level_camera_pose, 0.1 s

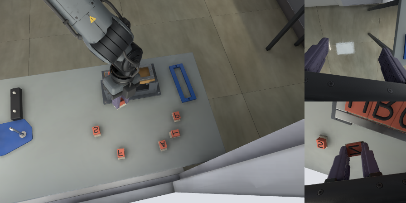R -70 628 267, -12 98 -18, 77 21 60, 25. L 508 406 323, -7 99 -16, -100 -6 4, 94. Base. Camera 1536, 5 92 39, 100 -5 0
R482657317488598482577521560025 L627601331493599484400494504094 B500500500

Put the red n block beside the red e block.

R483653317490595470569528566000
